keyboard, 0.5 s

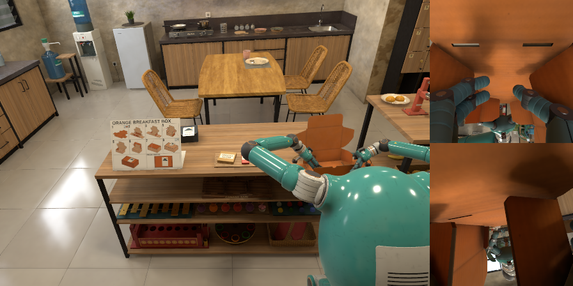R 658 980 1244, -89 45 -6, 0 -12 -99, 126, tips 0 -96 130, 12 94 134, -12 98 132. L 515 974 1238, 68 73 -1, 1 0 100, 32, tips 0 25 145, 12 -24 146, -12 -24 146. Base. Camera 1813, -3 54 84, 100 6 0

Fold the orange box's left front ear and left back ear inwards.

R> d1 l1 thumb 0 0 2 index 0 -2 1 L> a70 r5 s3 e3 l1 middle 0 1 1
